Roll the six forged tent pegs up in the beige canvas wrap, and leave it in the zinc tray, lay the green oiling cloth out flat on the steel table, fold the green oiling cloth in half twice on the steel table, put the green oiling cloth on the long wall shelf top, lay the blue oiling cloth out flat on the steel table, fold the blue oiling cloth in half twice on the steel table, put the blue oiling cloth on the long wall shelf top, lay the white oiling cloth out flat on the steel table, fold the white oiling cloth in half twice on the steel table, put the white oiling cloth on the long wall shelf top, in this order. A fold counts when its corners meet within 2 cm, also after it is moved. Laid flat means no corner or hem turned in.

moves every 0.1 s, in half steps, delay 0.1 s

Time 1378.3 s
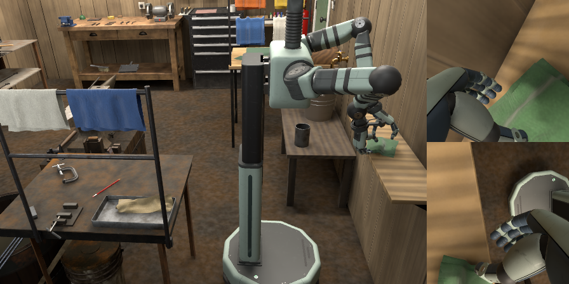C528 R652683570578550537455587479035t512516604i518564605m503563606r489564603e622594510 L676691604501600500409501541061t513497605i518424605m504424605r489424603e652586654

L498502501500480500500t500504500i500496500m500496500r500496500
L500502500500476500500t500501500i500499500m500499500r500499500
L500502500500476500500t500504500i500496500m500496500r500496500
L498504501499476498500t500501500i500499500m500498500r500499500
L499506503499474498500t500504500i500496500m500495500r500495499
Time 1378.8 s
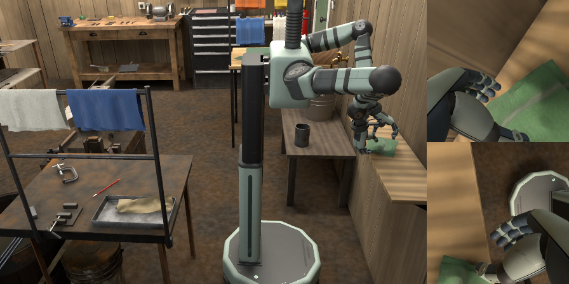C528 R652683570578550537455587479035t512516604i518564605m503563606r489564603e622594510 L676691603501600500402501522070t513502605i518420605m503420605r489420603e651589647

L499506503500474500500t500501500i500499500m500499500r500498499
L498506501500476500500t500504500i500496500m500496500r500496500
L498506501500478500500t500506499i500495500m500494500r500494500
L499506503500478500500t500506498i500494499m500493500r500494500
L498508504500478500500t500504499
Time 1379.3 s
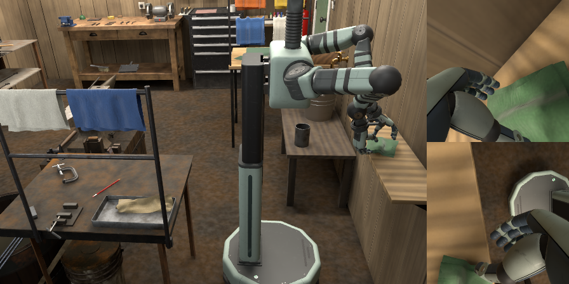C528 R652683570578550537455587479035t512516604i518564605m503563606r489564603e622594510 L676693603501600500400501502080t512507604i518414605m503415605r489414602e650592642

L498512504499480498500
L499514503502480499500
L498512501502482499500
L498510501500484500500
L498508501499490498500
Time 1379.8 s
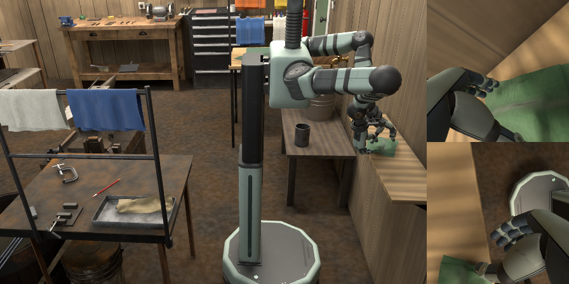C528 R652683570578550537455587479035t512516604i518564605m503563606r489564603e622594510 L676697603502600501402502481081t512511603i518414605m503410605r489411602e649598636

L498506504500494500500
hold
hold
hold
L498500501
L498502501
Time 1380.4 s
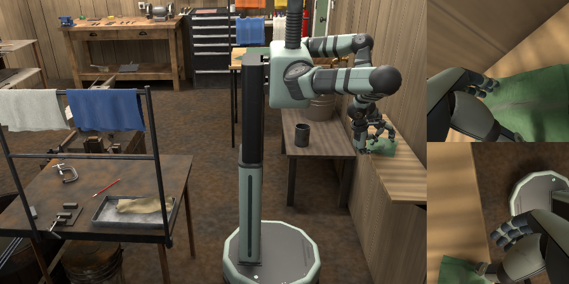C528 R652683570578550537455587479035t512516604i518564605m503563606r489564603e622594510 L676698604501600500403502477081t512511603i518414605m503410605r489411602e649599635

L498506501
L499510503
L498512504e506522503
L497512502e508526507
L499508503e509520511
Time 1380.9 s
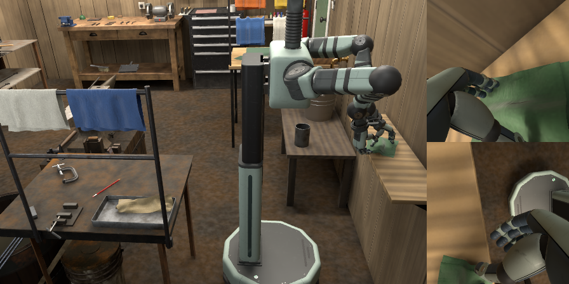C528 R652683570578550537455587479035t512516604i518564605m503563606r489564603e622594510 L676701603501600501403502477081t512511603i518414605m503410605r489411602e650602635

L499506503500502500500e506512510
L497502502500512500500i500496499e507506512
L494502501500524500500
L492502502498532501500i500496498
L493502504498534501500t500499500i500498499
